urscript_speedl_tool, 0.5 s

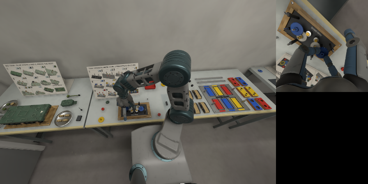R -91 648 319, 0 100 0, -100 0 0, 23, tips 0 -20 157, 97 0 156, 0 21 157, -97 0 156. Base. Camera 754, 0 82 58, 100 0 0

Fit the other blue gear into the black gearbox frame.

speedl(in_tool([0.000, -0.003, 0.012, 0.00, 0.00, 0.00]), a=5)
rq_move(243)
set_thumb([0.000, 0.000, 0.000])
set_index([0.000, 0.000, 0.000])
set_middle([0.000, 0.000, 0.000])
set_ring([0.000, 0.000, 0.000])
set_base([0.000, 0.000, 0.000])
